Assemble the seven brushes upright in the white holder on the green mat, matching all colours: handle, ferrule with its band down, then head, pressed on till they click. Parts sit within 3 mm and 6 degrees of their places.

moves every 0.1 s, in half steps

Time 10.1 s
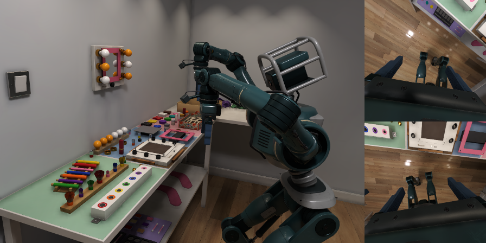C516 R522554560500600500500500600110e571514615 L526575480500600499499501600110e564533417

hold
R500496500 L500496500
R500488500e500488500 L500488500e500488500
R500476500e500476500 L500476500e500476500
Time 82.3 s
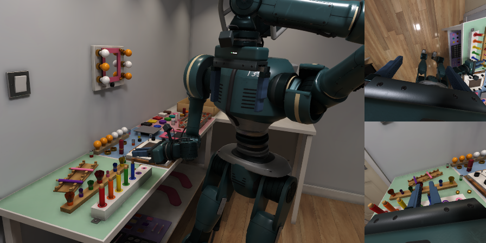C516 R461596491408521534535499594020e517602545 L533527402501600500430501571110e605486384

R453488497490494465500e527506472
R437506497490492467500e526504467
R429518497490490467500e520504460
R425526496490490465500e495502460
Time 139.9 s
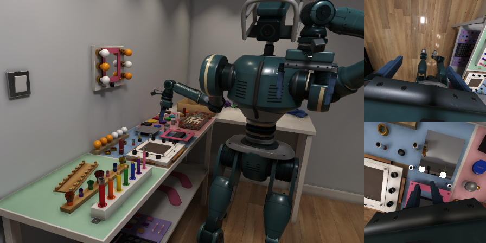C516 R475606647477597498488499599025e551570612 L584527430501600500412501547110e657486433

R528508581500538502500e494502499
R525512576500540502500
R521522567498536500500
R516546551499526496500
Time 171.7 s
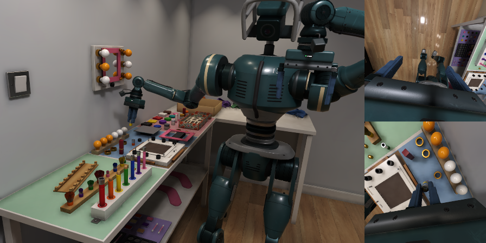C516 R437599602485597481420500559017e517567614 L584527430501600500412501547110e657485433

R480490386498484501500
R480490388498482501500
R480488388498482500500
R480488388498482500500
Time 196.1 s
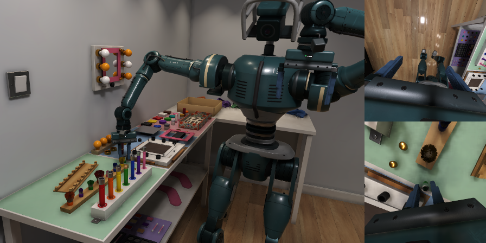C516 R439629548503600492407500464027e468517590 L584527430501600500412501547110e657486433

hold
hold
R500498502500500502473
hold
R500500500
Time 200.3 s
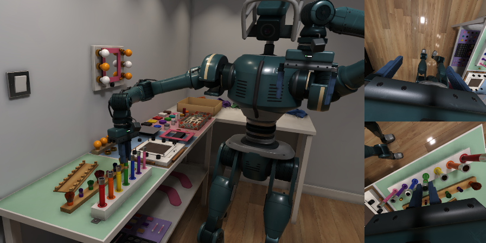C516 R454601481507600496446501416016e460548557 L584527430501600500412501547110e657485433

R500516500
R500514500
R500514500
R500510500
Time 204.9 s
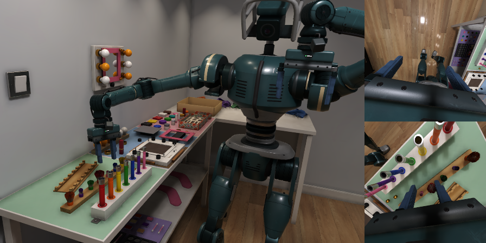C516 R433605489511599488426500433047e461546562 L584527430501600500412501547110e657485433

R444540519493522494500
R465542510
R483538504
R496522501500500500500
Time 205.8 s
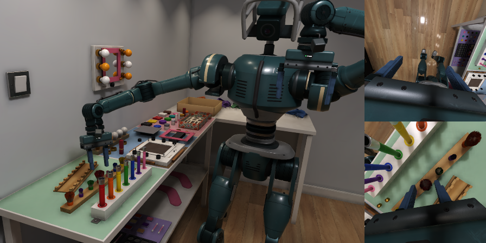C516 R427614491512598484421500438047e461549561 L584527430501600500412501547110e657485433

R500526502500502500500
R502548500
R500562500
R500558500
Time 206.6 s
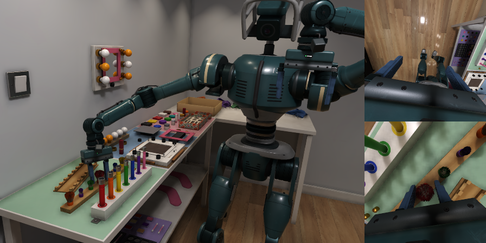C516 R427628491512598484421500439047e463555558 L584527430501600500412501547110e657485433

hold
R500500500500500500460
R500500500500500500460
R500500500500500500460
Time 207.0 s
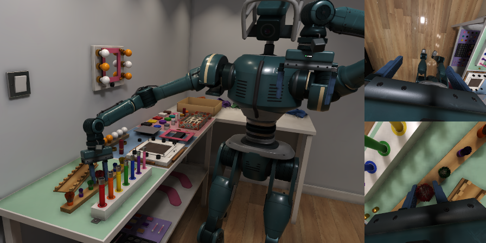C516 R427628491512598484421500439037e463555558 L584527430501600500412501547110e657485433

R500500500500500500462
hold
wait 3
R500482500
R500462500
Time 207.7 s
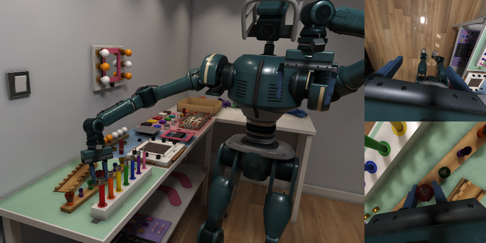C516 R427627491512598485421500439036e463555558 L584527430501600500412501547110e657485433

R500434500e489466518
R500416498
R503404488498500500500
R511406472
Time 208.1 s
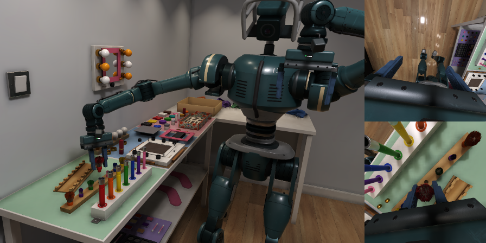C516 R427614491512598484421500439036e461548561 L584527430501600500412501547110e657485433

R520422443495504495500
R529444414492508492500
R535462399488508491500
R535470397489508493500
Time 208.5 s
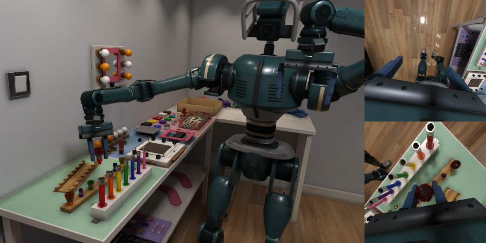C516 R431599477515597479419500442036e460549552 L584527430501600500412501547110e657485433

R535472399495508497500
R534472401502508500500
R530474409509508506500
R528478416514506510500
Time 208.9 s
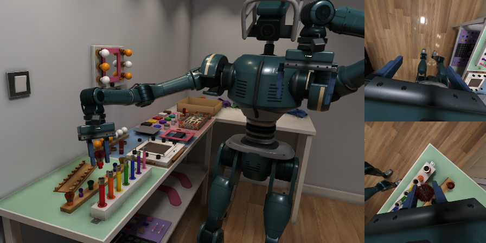C516 R438593456515596476416500447036e462549534 L584527430501600500412501547110e657485433

R521494439512504509500
R513508462507504506500
R504510484
R501504496
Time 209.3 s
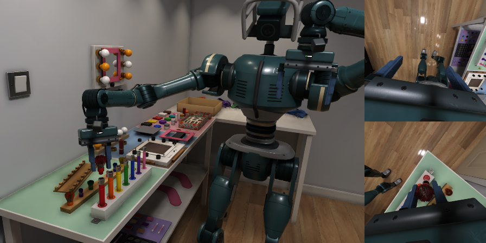C516 R442593445510598483414500449036e466548523 L584527430501600500412501547110e657485433

hold
hold
hold
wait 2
R502506500
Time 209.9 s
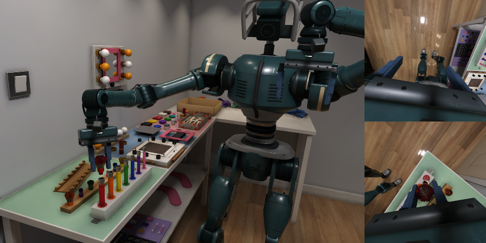C516 R442593445510598483414500449036e465548523 L584527430501600500412501547110e657485433

R502512500
R502516500
R500518500
R500524498
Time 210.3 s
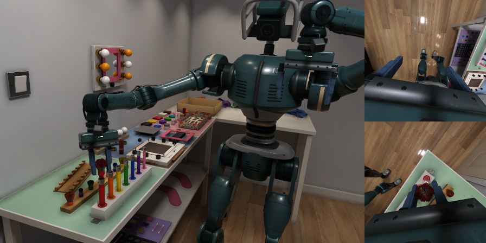C516 R442596445510598483414500449036e466549523 L584527430501600500412501547110e657485433

R500526498
R500520500
R500518502500500498500
hold
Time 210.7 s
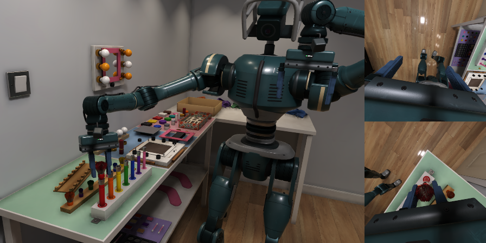C516 R442598445510598481414499450036e466550523 L584527430501600500412501547110e657485433

hold
R501518502
R501524502
R500540502
R500554502
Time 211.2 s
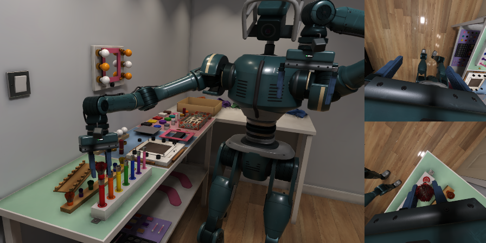C516 R442598444510598480414499450036e466550523 L584527430501600500412501547110e657485433

R501556504
hold
hold
hold
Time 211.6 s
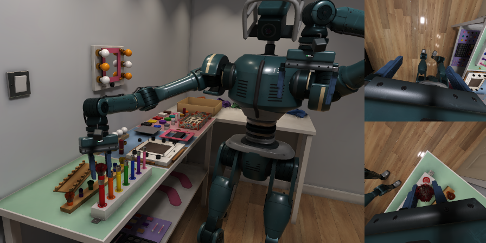C516 R442599445510597480414499450036e467551523 L585527431500600500412501547110e657485433

R501526504
R499508504e497494503
R500504502
R501502502502500500510
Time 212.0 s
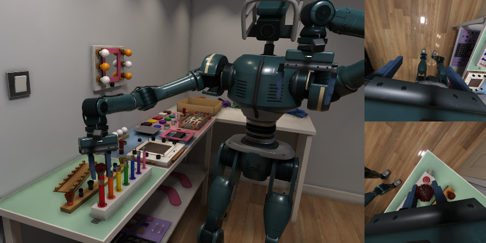C516 R442599445511598482414500450036e466550523 L584527430501600500412501547110e657485433

R501502502502500500508
hold
hold
hold
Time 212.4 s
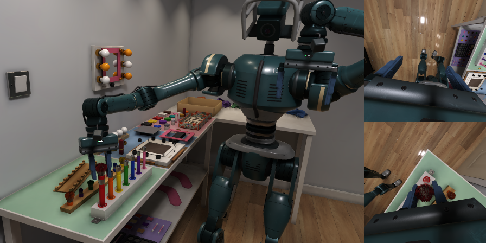C516 R442599445510598482414500450037e466550523 L584527430501600500412501547110e657485433

hold
hold
hold
R500498500
R500482500
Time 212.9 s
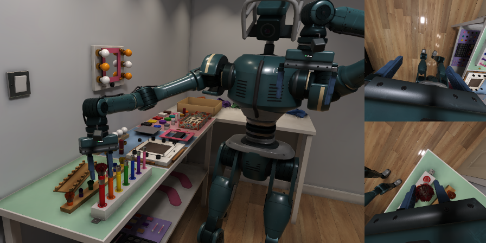C516 R442599445511598483414500450044e466550523 L584527430501600500412501547110e657485433

R500462500
R500434500
R498412500500500500497
R494402501
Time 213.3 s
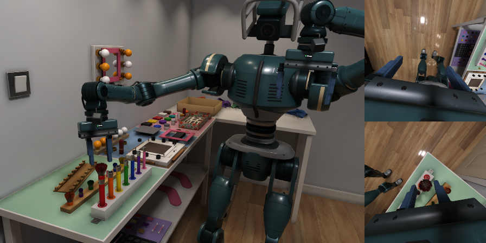C516 R442584445510598482414500450041e465545523 L584527430501600500412501547110e657485433

R492410500496504499500
R490444500490516498500
R488482499485526494500
R486504499483532494500
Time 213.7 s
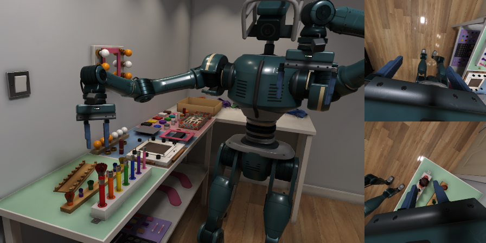C516 R439575445510596473408499461041e463542525 L584527430501600500412501547110e657485433

R484510498481532493500
R482514498481532495500
R480518497481532495500
R476522498481534495500e495518546
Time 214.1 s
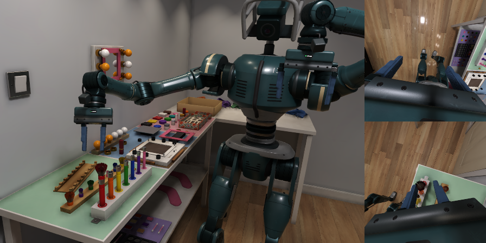C516 R436577445505592460402498481041e462547532 L584527430501600500412501547110e657485433

R473526502481532493500
R470532503485532494500
R468536505491534496500
R463544508499536496500
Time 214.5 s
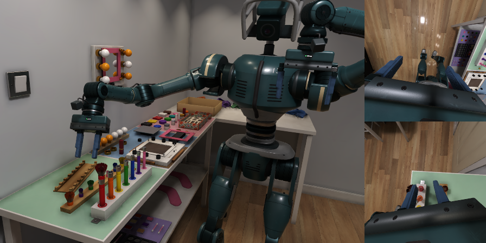C516 R429584445496587450400500509041e462550539 L584527430501600500412501547110e657485433

R458552513507536498500
R455560514511536497500
R451562515511536497500
R453564515511536497500
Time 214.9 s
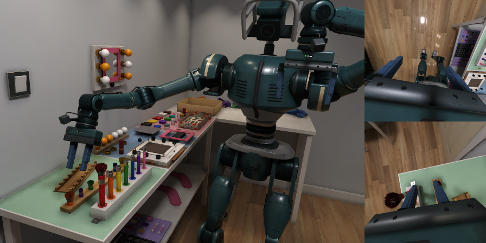C516 R420597449487590459406502534041e463553537 L584527430501600500412501547110e657485433

R455564516513534497500
R462564513511530498500
R469564511509526498500
R480560507
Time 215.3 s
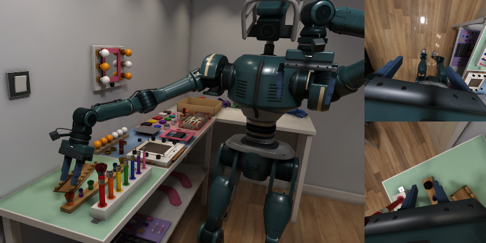C516 R413609451481593468414500551041e465555531 L584527430501600500412501547110e657485433

R489546502
R498526501500500502500
R500508500
hold
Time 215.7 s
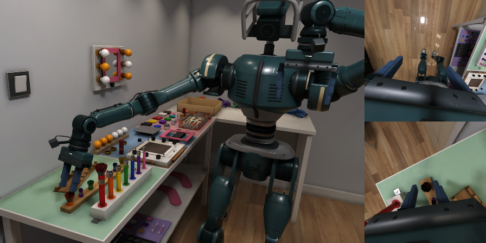C516 R412615452480593469415500553041e467557529 L584527430501600500412501547110e657485433

hold
hold
R500512500500502500500
R500526502
R500542500
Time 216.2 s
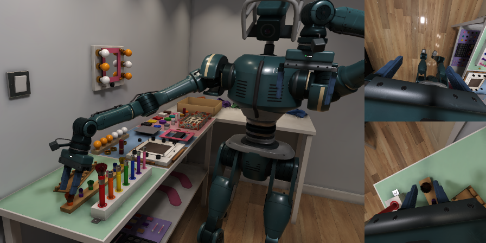C516 R412617452480593469416500554041e467557528 L584527430501600500412501547110e657485433

R500552500
R500548500
R500534500
R500518500
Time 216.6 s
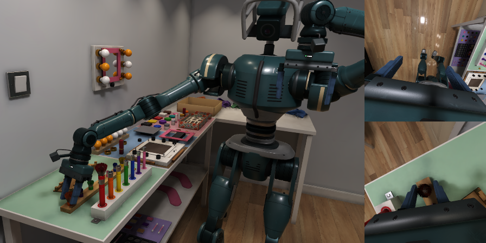C516 R412627452480593469416500554041e470560525 L584527430501600500412501547110e657485433

R500510500
hold
hold
hold
R500500500500500500460
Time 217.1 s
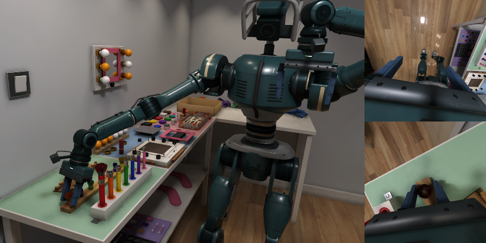C516 R412628452480593469416500554041e470560524 L584527430501600500412501547110e657485433

hold
hold
hold
hold
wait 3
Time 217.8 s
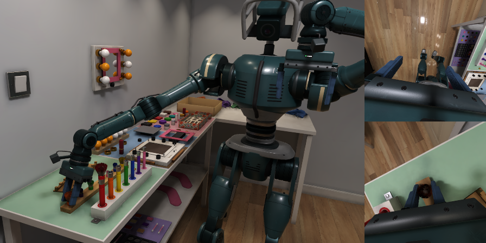C516 R412628452480593469416500554030e470560524 L584527430501600500412501547110e657485433

R500484500
R500464500
R500438502
R502420500500500498500
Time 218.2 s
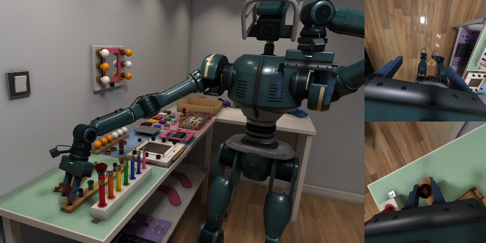C516 R412621452480593469416500554030e468559527 L584527430501600500412501547110e657485433

R506406501e475466525
R514402501
R529406501505502497500
R547412501510504492500
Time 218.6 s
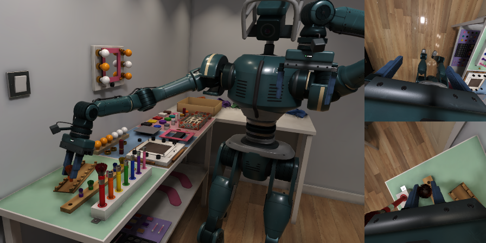C516 R415601452481593470416500554030e464552532 L584527430501600500412501547110e657485433

R563422503514506491500
R576432510512506493500
R587452515502510499500
R590472520493514504500
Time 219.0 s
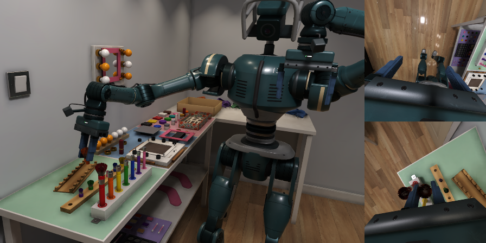C516 R427588453483596477418500558030e462549535 L584527430501600500412501547110e657485433

R586502521490516506500
R574524518490514506500
R547538511
R521538505
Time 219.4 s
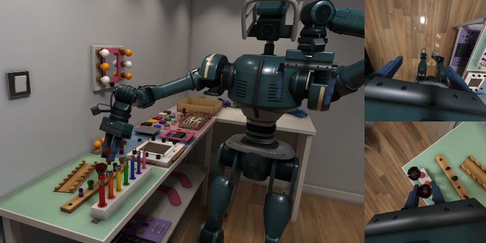C516 R444589457476593473425500566030e462553545 L584527430501600500412501547110e657485433

R504524501
hold
R500502500500502500500
hold
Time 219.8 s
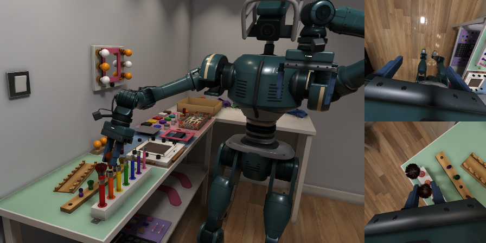C516 R444593457476593473425500566030e463555545 L584527430501600500412501547110e657485433

R500500500500500500500
R500500500
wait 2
R500504498500500502500
R501506496
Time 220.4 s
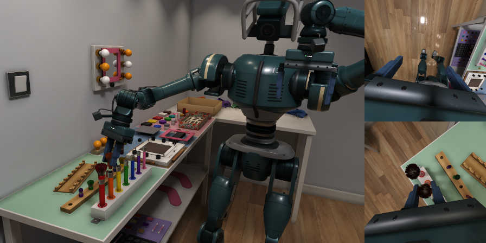C516 R444593457475593473425500566030e463555545 L584527430501600500412501547110e657485433

R501510496
R499514498
R498522500
R500524500
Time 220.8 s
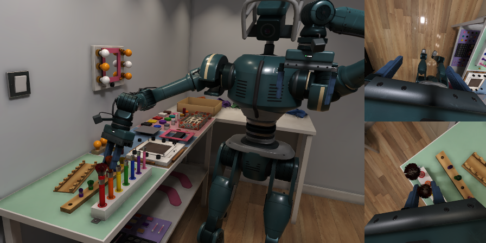C516 R444596456475593473425499566030e463556545 L584527430501600500412501547110e657485433

R502518500e499498504
hold
hold
hold
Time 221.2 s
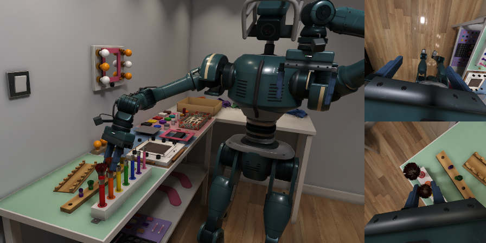C516 R445597456474592472425500566030e463555545 L584527430501600500412501547110e657485433

R500516502
R500524502
R500538502
R501550502502500499500
R501550502
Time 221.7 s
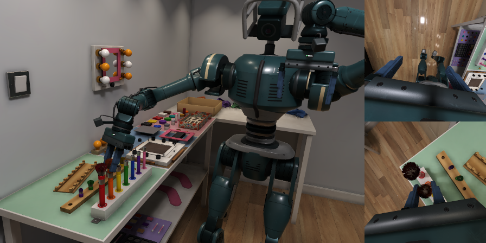C516 R444598456474592471425500566030e463556546 L585527430501600500412501547110e657485433

hold
R501544502
hold
R501540502
R501524502
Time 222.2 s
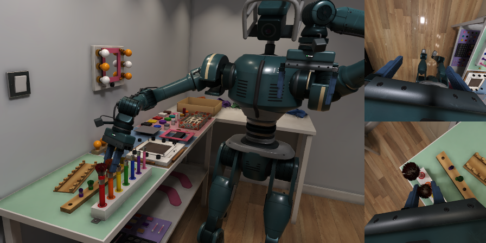C516 R444598456473592471425499567030e463556546 L585527430500600500412501547110e657485433

R501508502
R501504502
R501502502503500497510
R501502502502500499508
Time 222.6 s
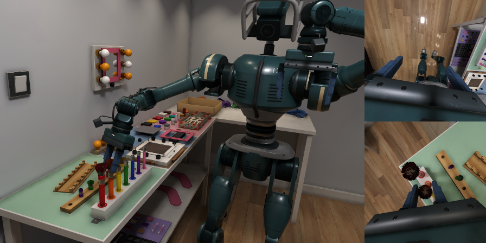C516 R444598456475593472425499566039e463556545 L584527430501600500412501547110e657485433

hold
hold
R500498500
R500484500
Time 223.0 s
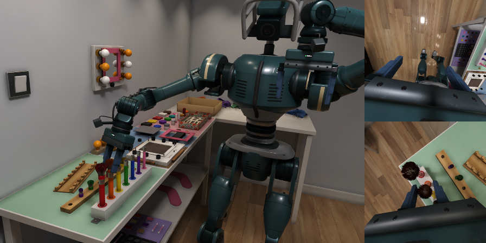C516 R444598456475593473425499566038e463556545 L584527430501600500412501547110e657485433

R500464500
R499440506
R498430516
R494460550498512500500
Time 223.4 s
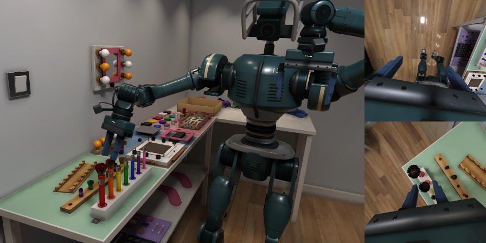C516 R444588457475593473425499567038e462552545 L584527430501600500412501547110e657485433

R490498584498524501500
R487522606500528502500
R488524608500528500500
R488526608498528500500
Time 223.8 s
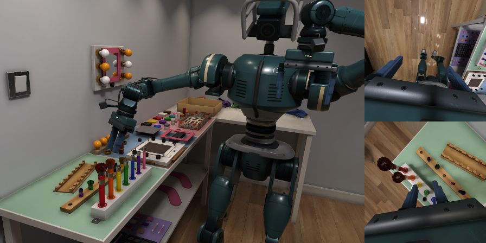C516 R442589480468592477440500580038e461547564 L584527430501600500412501547110e657485433

R489528606498530500500
R488532608501530496500
R491534607504528493500
R493538607505526489500
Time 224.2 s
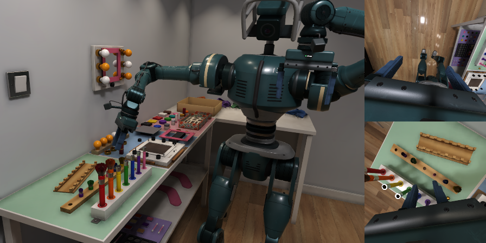C516 R440596502467593484458501591038e463529582 L584527430501600500412501547110e657485433

R493540605506526485500
R493542605506526483500e522424530
R495546599506526483500
R495554587506524485500
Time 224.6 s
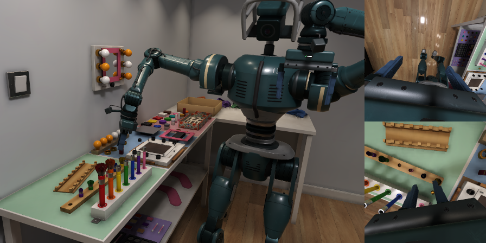C516 R439605523476597493476501597038e468513588 L584527430501600500412501547110e657485433

R498562569505518489500
R498558541503510495500
R500546518
R501526504
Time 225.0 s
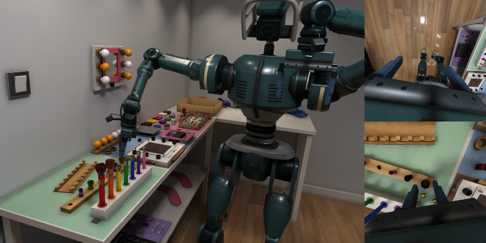C516 R439615531479598496482500598038e467513588 L584527430501600500412501547110e657485433

hold
hold
hold
R500500498
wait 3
R499504498500500498500
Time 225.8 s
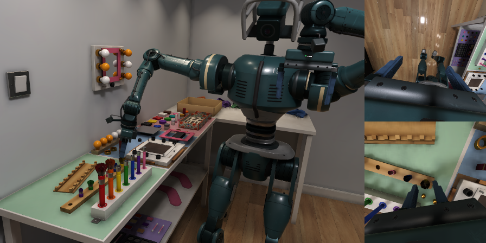C516 R439616531479598496482500598038e467514588 L584527430501600500412501547110e657485433

R497510495
R497530497
R498548500
R500548500
